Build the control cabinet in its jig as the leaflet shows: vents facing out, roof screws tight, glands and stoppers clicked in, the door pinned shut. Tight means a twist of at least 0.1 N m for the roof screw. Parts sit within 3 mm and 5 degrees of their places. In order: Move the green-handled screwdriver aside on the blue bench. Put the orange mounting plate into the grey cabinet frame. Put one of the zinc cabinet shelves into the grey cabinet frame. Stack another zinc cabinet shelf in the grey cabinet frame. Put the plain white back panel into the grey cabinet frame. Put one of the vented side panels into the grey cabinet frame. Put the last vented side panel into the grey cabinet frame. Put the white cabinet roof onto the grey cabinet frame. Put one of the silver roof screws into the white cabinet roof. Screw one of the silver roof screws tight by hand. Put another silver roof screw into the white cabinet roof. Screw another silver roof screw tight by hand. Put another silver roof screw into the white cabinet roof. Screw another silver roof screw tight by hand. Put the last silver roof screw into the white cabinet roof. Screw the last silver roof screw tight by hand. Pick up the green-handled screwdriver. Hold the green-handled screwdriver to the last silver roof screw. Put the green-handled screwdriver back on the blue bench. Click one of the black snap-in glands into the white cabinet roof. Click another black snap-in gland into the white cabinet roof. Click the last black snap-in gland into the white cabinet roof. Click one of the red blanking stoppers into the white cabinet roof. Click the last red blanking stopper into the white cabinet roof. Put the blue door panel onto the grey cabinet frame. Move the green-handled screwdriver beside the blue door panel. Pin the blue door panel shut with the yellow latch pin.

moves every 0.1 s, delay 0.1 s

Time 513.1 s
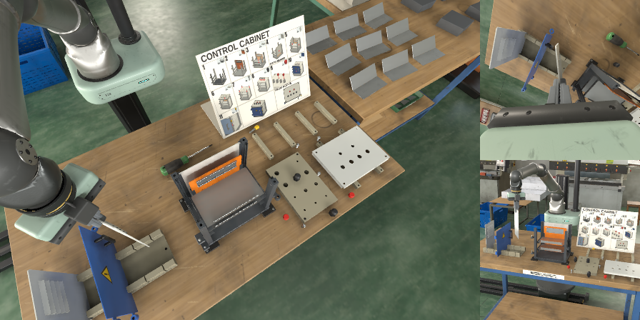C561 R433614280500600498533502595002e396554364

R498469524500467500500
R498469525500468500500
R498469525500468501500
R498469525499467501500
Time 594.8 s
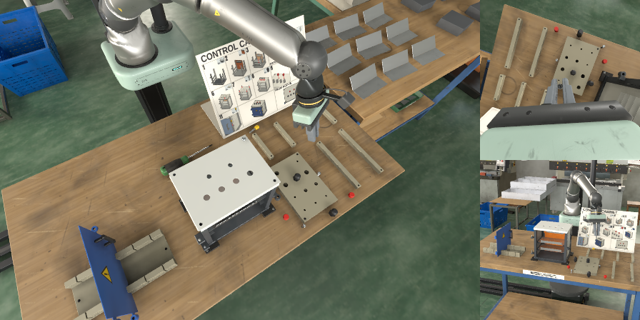C561 R553636343530594482447500415010e457564395

R475472467500486500500
R471482463500486499500
R469492460500486499500
R469497460500487499500
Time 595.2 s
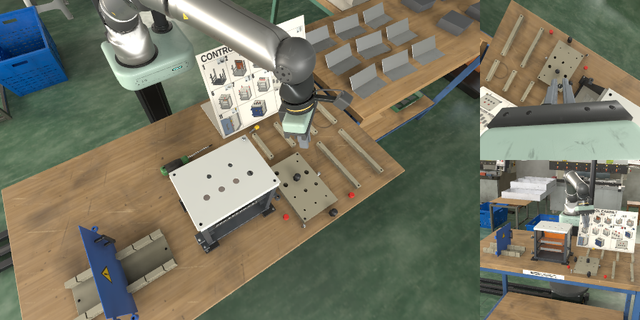C561 R541624329533594488466500406010e448564387

R471501462500487498500
R473501465500488498500
R479500473499492499500
R487500483499495500500
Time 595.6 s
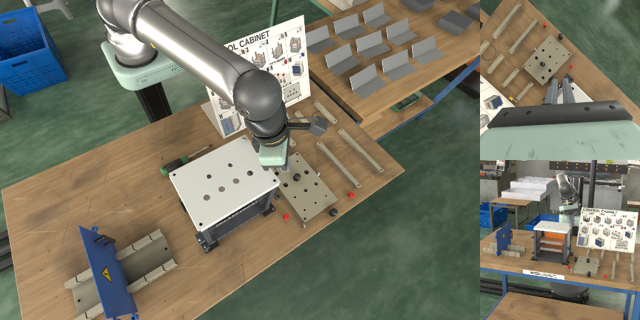C561 R527623310537593496487501401010e440573376

R495500493
R499500498
R500500500500500500500
R500500500
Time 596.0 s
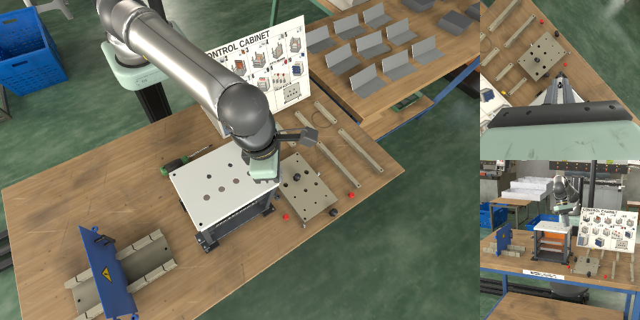C561 R524623308537593496490500400010e441575376

hold
hold
hold
R500504500500500497500
R500507501500499495500
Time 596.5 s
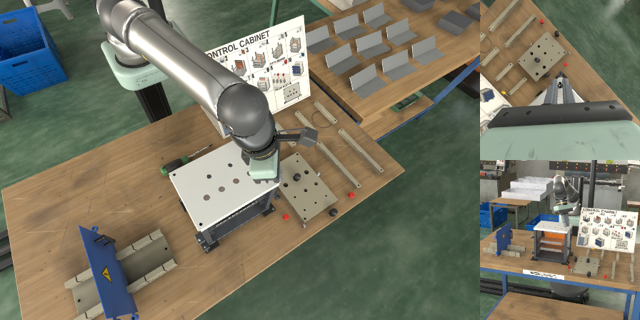C561 R525624308539592496490500400010e439574375

R500505500500499496500
R502504500
R502505500
R500505500
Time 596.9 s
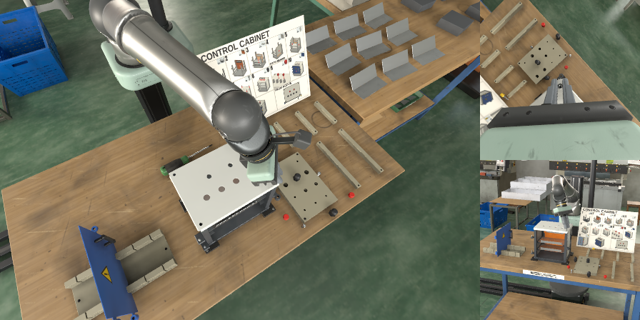C561 R525626308542591497491500400010e437573374

R499503500
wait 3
R499501500
hold
R499501501
R500502501
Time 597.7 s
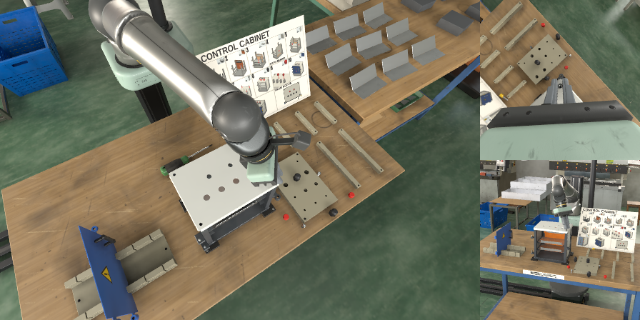C561 R525627308542590496491500400010e437573374

hold
R500503501
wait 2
R500502501
R500501500
hold
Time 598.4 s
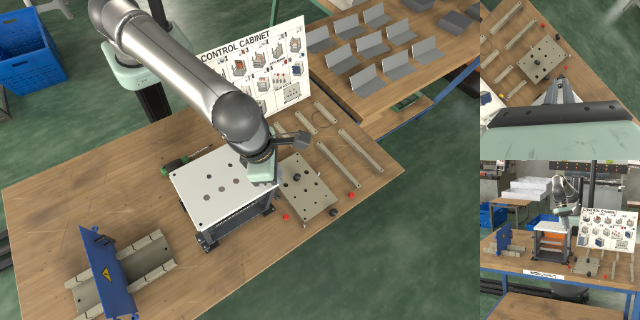C561 R525627308542590496491500400010e437573374

R501501500
R501502500
hold
hold
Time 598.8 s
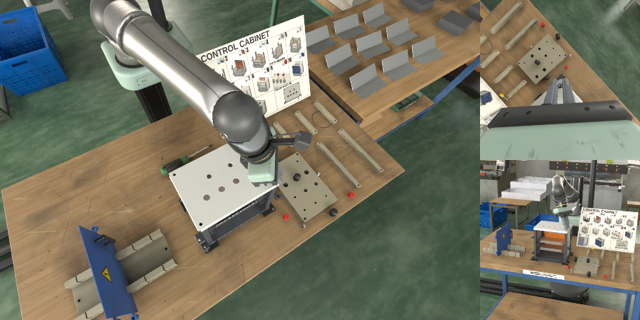C561 R525627308542591496491500400010e437574374

R500502499
R500501499
R499501499
hold
R499502499
hold
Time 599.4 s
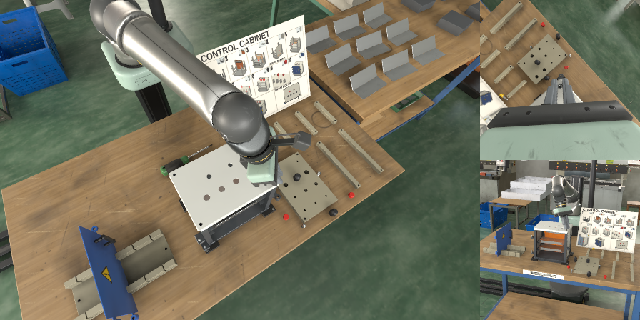C561 R525627307542591497491500400010e437574374

hold
hold
R500502500
R500505500
R500506500
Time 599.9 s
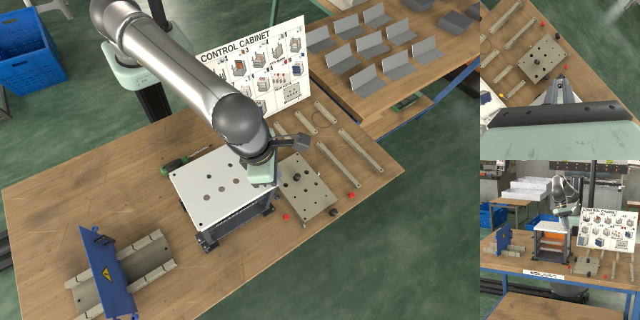C561 R525628307542591497491500400010e437574374

R500505500500502500500
R499503500500508500500
R499501500500514500500
R499501500501518500500
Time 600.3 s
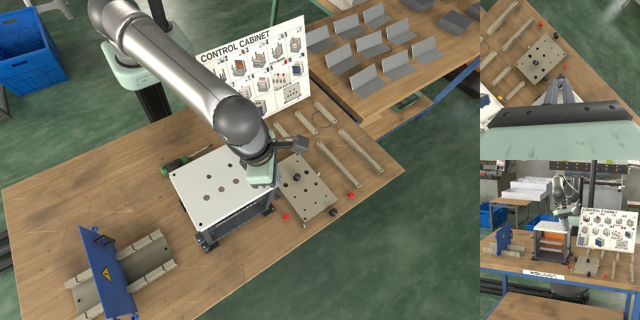C561 R525629307542590493483500401010e436570375

R499501500501520500500
R499501499500522501500
R499501499501524501500
R498501499501525500500
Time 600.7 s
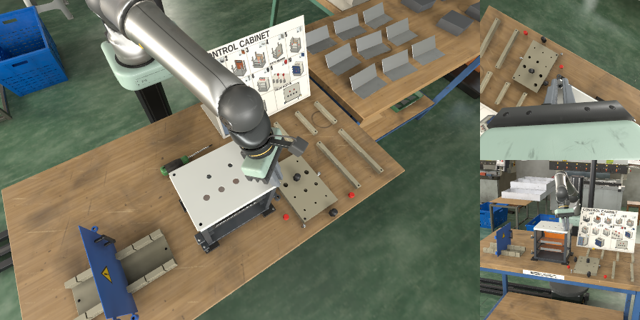C561 R525629307538590482457500410010e437565379

R498501500500526500500
R498501500500527500500
R498501500501528500500
R497501500501528501500e517501511
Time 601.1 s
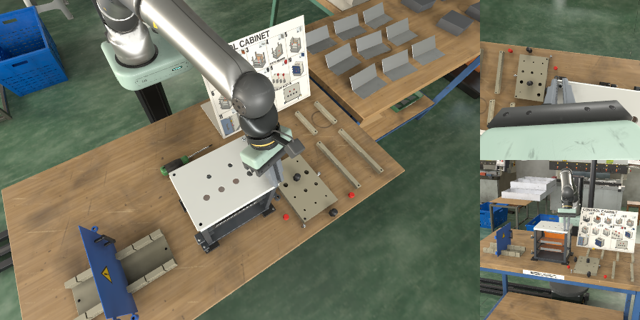C561 R524629306529590468425500434010e443561386

R497501500501527501500
R497501500501527500500
R497501501501527500500
R497501501501526500500
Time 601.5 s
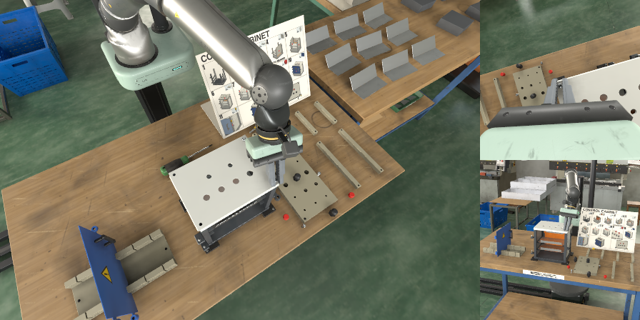C561 R524629306513590460405500470010e451562391

R497501501500524500500
R497501501500523500500
R497501501501522500500
R498501501501519500500
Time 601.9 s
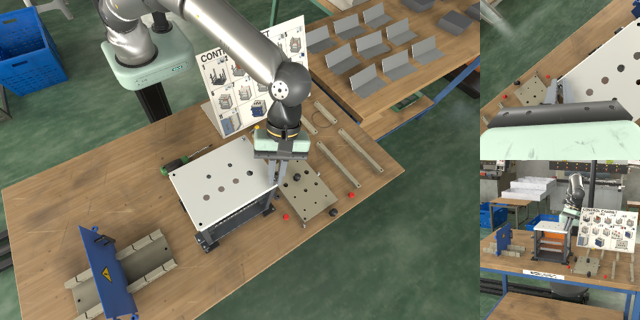C561 R523629306498590457400501507010e459568393

R498501500501516500500
R498501500500510501500
hold
R499501500
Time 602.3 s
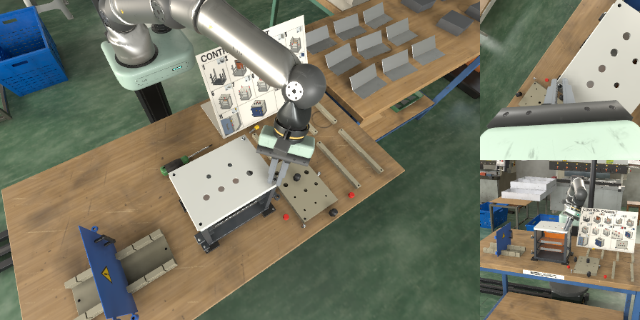C561 R523629306488591460405501530010e464577392

hold
hold
R499501500500500500514
R499501500500500500506
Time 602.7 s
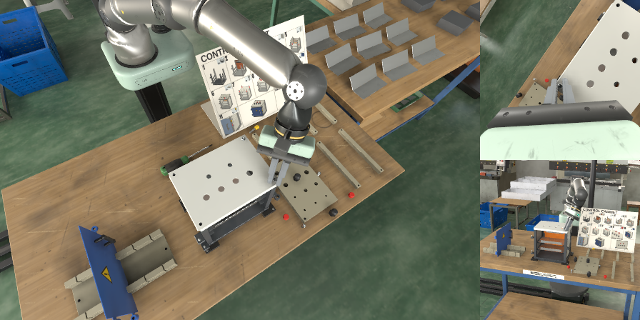C561 R523629306488591459405501530010e464577392

hold
hold
R501500500501493500506
R502500500501481500500
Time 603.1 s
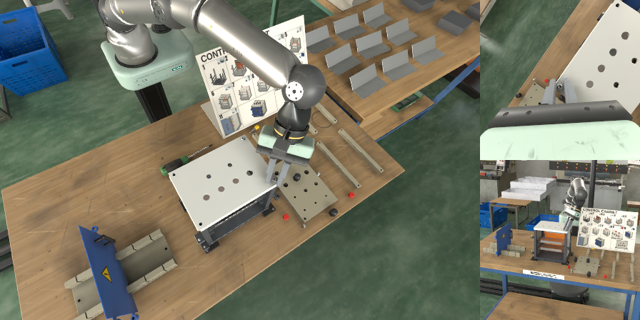C561 R522630306488591459404501529016e464576392

R502500500501471500500
R502499500501465500500
R502499500501462500500
R502499501501460500500
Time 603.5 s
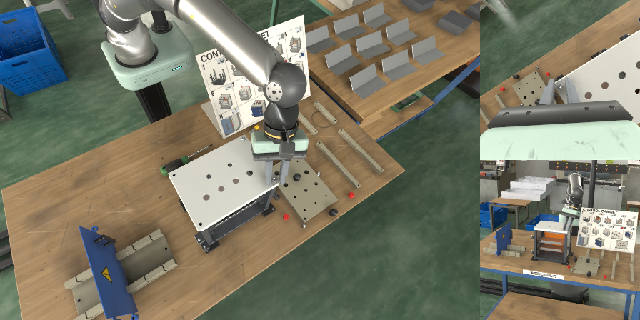C561 R523629306507591460401500483022e456566392

R503498502501458500500
R502499502501456500500
R502500501501456501500
R501500501501457501500
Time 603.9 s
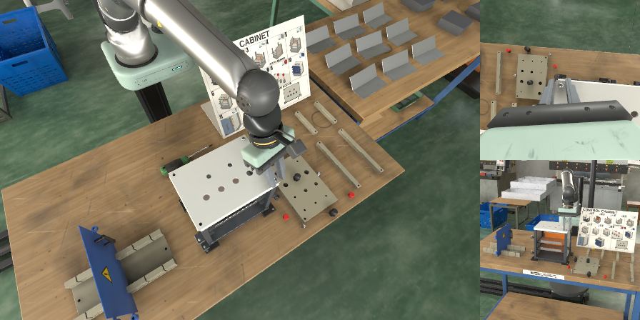C561 R524629307529592473432500427022e444562386

R501501502501459500500
R500500502500461500500
R501501502500464501500
R501502502500467501500
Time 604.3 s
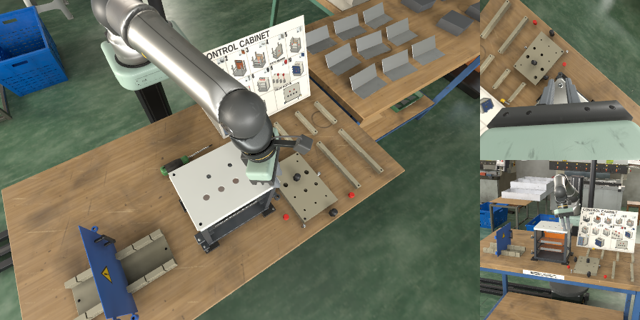C561 R525629308538592495486500401022e439571376

R500502501500476501500
R500501500500489500500
R500500501500497500479
hold
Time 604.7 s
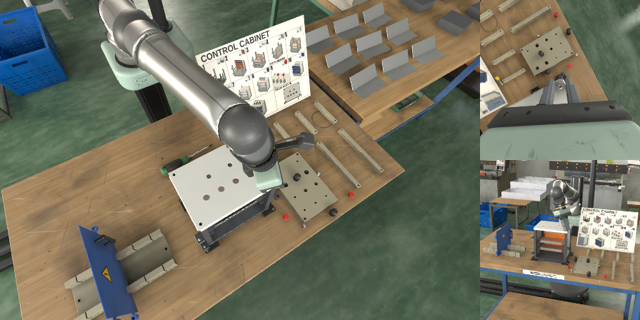C561 R525629308537593506515500401022e444583373

hold
hold
R500500500500506500500
R500500500500514500500
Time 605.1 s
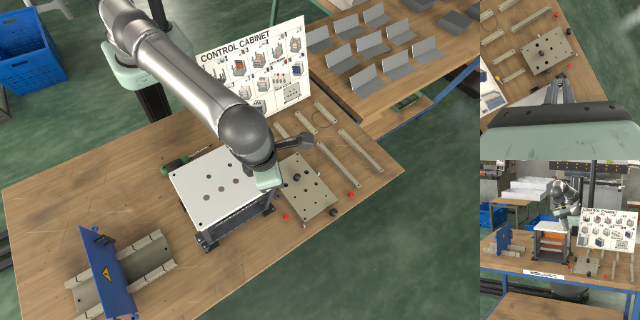C561 R525629308537593504512500401010e443581374

R500500499500521500500
R500500499500525500500e489477506
R500500499500528500500
R500500499501530500500
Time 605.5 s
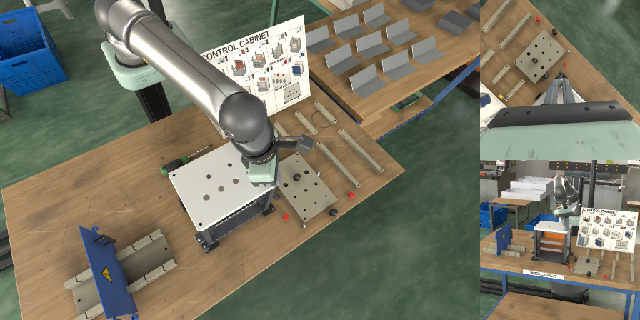C561 R525629308537593492481500402010e439574375

R500500499501531500500
R499500499500533500500
R499500499500534500500
R499500499501534500500
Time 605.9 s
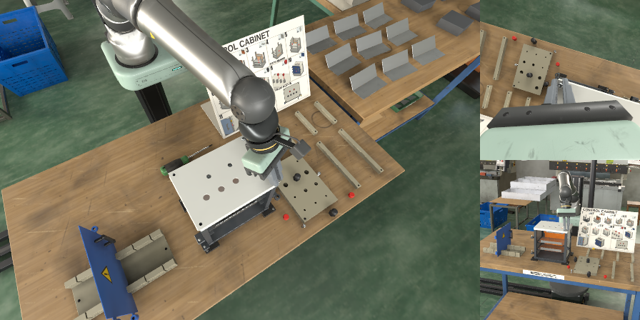C561 R524629307528592474432500427010e443564384

R499500499501535500500
R498500499500534500500
R498500499500533500500
R498500499500532500500
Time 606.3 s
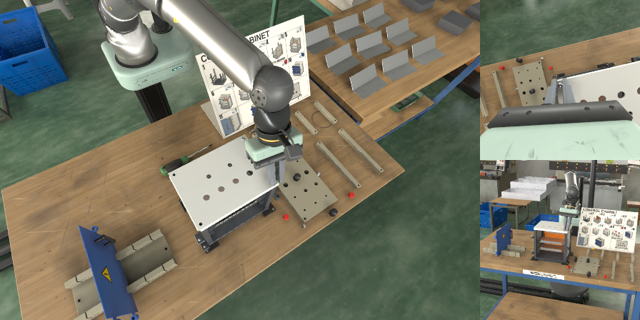C561 R524629306511593464404500471010e452565390

R498500500500531500500
R498500500500529500500
R498500500500526500500
R498500500500523500500
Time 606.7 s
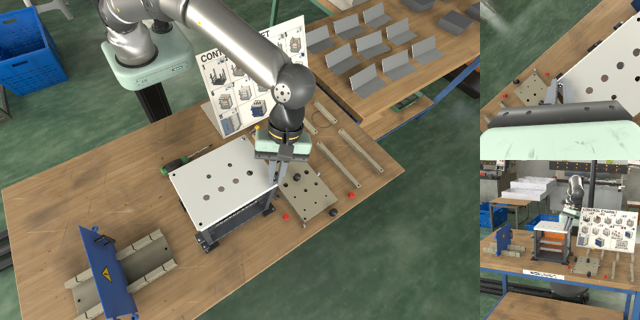C561 R523629306496593463401500511010e459571391

R499500500500517500500
R499500500
hold
R499500500500500500500
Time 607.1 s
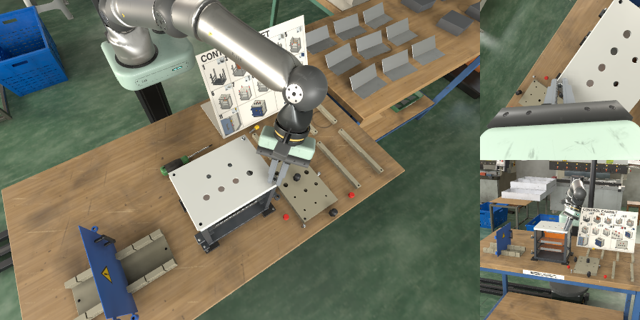C561 R523629306489593464405500530010e464580390

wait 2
R499500500500500500515
R499500500500500500506
R500500500
hold
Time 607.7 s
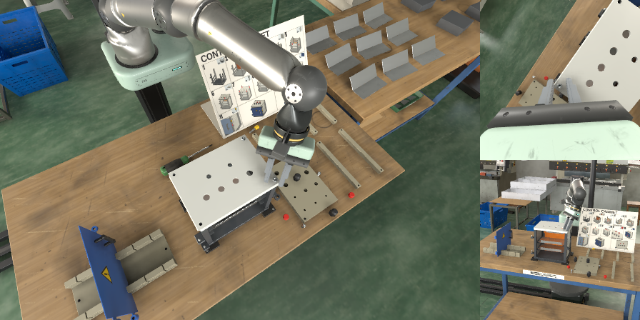C561 R522629306489593464405500530022e464580390

R501500500500493500506
R501500500500481500500
R501499500500471500500
R502499500500465500500
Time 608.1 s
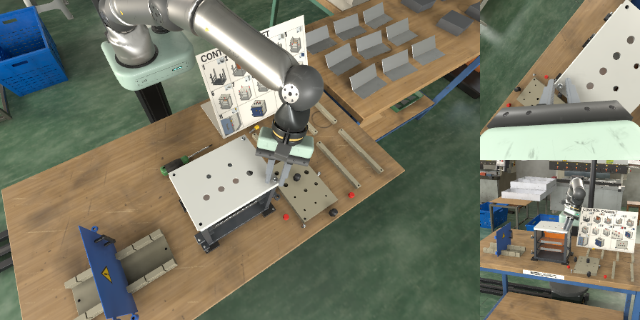C561 R523629306496593463401500511022e459571391

R502499500500462500500e472476492
R502499501501460500500
R502499501501458500500
R503499501500456499500
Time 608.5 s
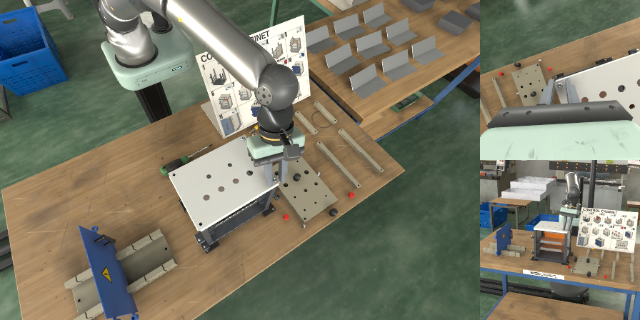C561 R523629306514593466408500461022e450564389

R502500501500456499500
R501501501500457500500
R501501502500459500500
R501501503500461500500
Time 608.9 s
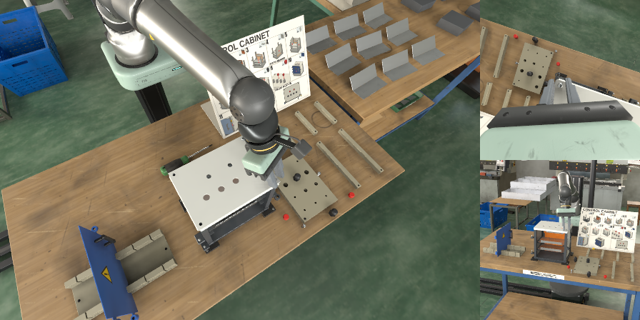C561 R524629307533593482451500413022e440567380

R500501502500464500500
R500501501500467500500
R500501501500476500500
R500501501500489500500
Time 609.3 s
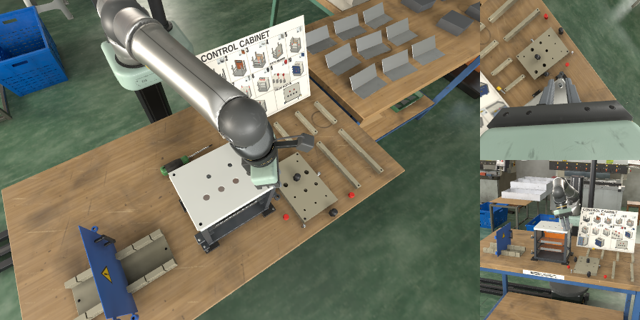C561 R524629308538593503509500400022e443582373

R500501501500497500479
R500500500
hold
hold
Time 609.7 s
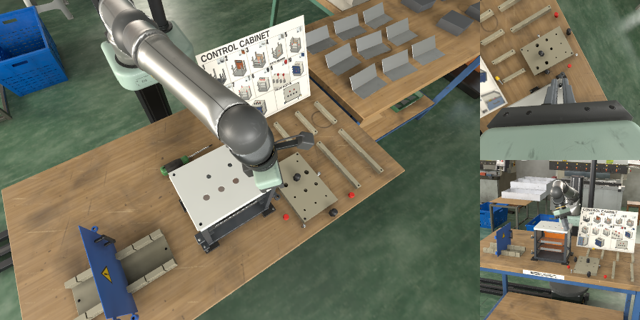C561 R525629308537593505515500401010e444583373

R500501500500506500500
R500501499500514500500
R500501499501521500500
R500501499501525500500
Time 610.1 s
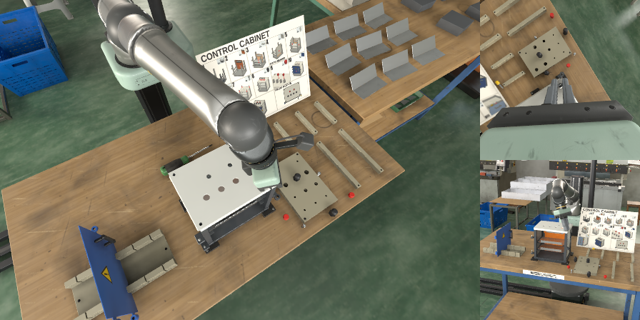C561 R525629308538593501505499400010e442579374

R500501499500528500500
R500501499500530501500
R499501499501531501500
R499501499501532500500
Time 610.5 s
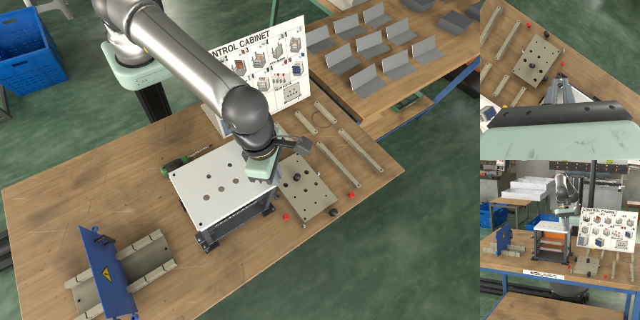C561 R525629307534593484458499409010e440566380

R499501499500534500500e511490514
R499501499501535500500
R498501499501534500500
R498501499500534500500
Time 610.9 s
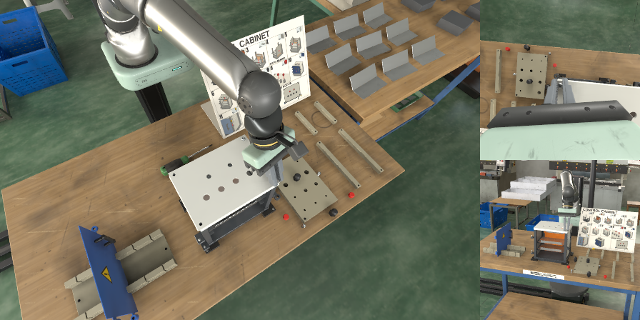C561 R524629307524593471422500437010e445564385

R498501499500534500500
R498501499501532500500
R498501500501530500500
R498501500500528500500
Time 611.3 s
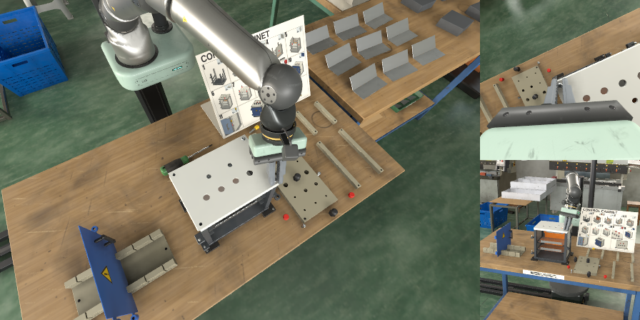C561 R523629306504593463401500489010e457569391

R498501500500526500500
R498501500500524500500
R499501500500517500500
R499501500500508500500
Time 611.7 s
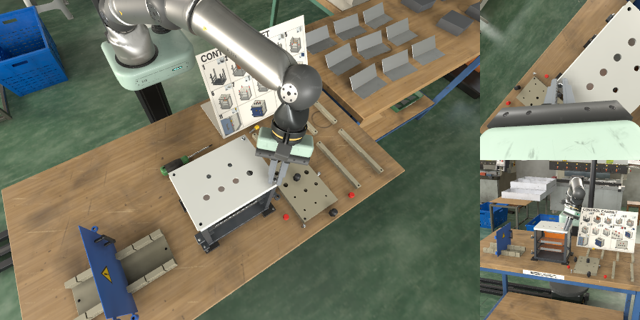C561 R523629306491593464403500524010e462577390

hold
hold
R499501500500499500515
R500501500500499500507
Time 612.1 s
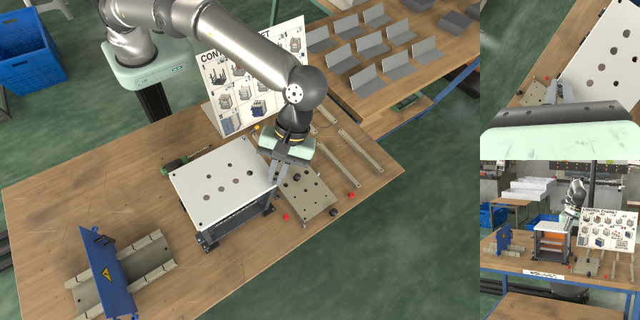C561 R523629306489593464405500531013e464580390

R500499500500497500497
R501500500500487500500
R501499500500475500500
R502498500500468500500
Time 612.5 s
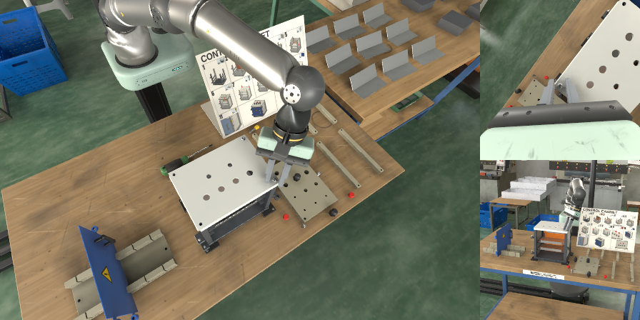C561 R523630306494593463401500517021e460572391

R503499500500464500500
R502499500501461500500
R501499501501459500500
R502499501500457500500
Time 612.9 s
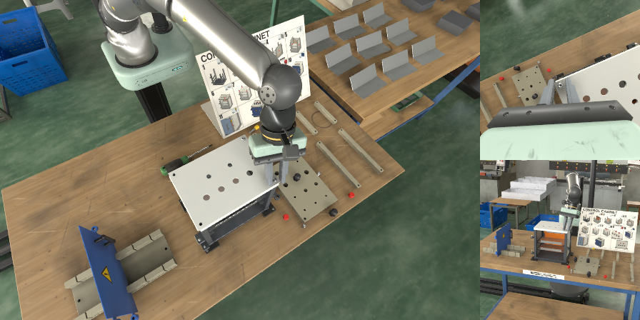C561 R524629306512593465405500469021e452565390

R503499502500456500500
R502500502500457500500
R501501501500458499500
R501501502500460499500
